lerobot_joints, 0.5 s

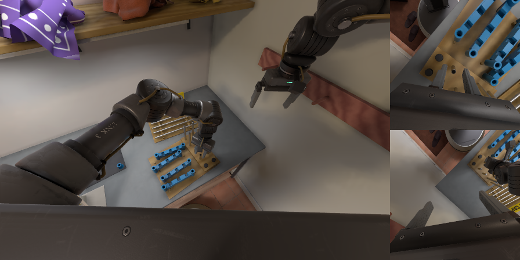R joints 130 34 -119 115 -71 26 167, 495 -254 440, 0 0 -100, 0 100 0, 110. L joints 81 -15 -121 65 -69 14 143, 452 -19 102, -22 12 -97, 50 87 0, 37. Torso joints 889. Base. Head 1 54. Camera 144 2 775, 57 1 -82, 2 -100 0
{"right_j1.pos": 129.9, "right_j2.pos": 33.8, "right_j3.pos": -119.2, "right_j4.pos": 115.2, "right_j5.pos": -71.2, "right_j6.pos": 26.0, "right_j7.pos": 167.4, "right_grip.pos": 100, "left_j1.pos": 80.5, "left_j2.pos": -14.7, "left_j3.pos": -121.3, "left_j4.pos": 65.4, "left_j5.pos": -68.7, "left_j6.pos": 14.3, "left_j7.pos": 142.5, "left_grip.pos": 34, "t1.pos": 888.7, "forward.pos": 0.0, "left.pos": 0.0, "turn_left.pos": 0.0, "pan.pos": 1.4, "tilt.pos": 54.5}

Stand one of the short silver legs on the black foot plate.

{"right_j1.pos": 129.9, "right_j2.pos": 33.8, "right_j3.pos": -119.2, "right_j4.pos": 115.3, "right_j5.pos": -71.2, "right_j6.pos": 26.0, "right_j7.pos": 167.4, "right_grip.pos": 100, "left_j1.pos": 76.0, "left_j2.pos": -17.1, "left_j3.pos": -124.7, "left_j4.pos": 57.8, "left_j5.pos": -67.0, "left_j6.pos": 14.6, "left_j7.pos": 138.9, "left_grip.pos": 34, "t1.pos": 888.8, "forward.pos": 0.0, "left.pos": 0.0, "turn_left.pos": 0.0, "pan.pos": 1.4, "tilt.pos": 54.5}
